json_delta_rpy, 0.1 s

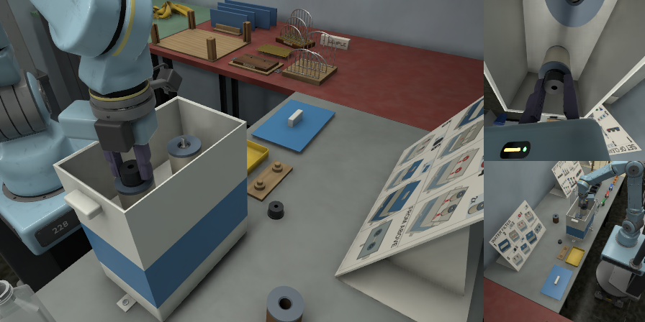R 438 16 234, 0 0 -100, 88 48 0, 28. Camera 756 -163 516, -50 60 -63, 78 63 -2

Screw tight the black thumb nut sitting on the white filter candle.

{"arm": {"position": {"x": 0.2, "y": -3.2, "z": 0.0}, "rotation": {"roll": 0.1, "pitch": -0.2, "yaw": -11.3}, "grip": 0.33}}
